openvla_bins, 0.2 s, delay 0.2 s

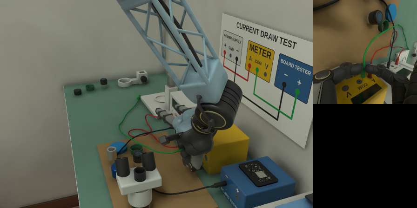R 72 130 858, -20 47 86, -31 -86 40, 3, tips 0 -17 156, 30 125 157, 0 10 158, -30 126 155. Camera 1321, -1 -89 -45

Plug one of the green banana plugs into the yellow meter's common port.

132 130 131 128 128 128 0 128 128 128 128 128 128 128 128 128 128 128 128
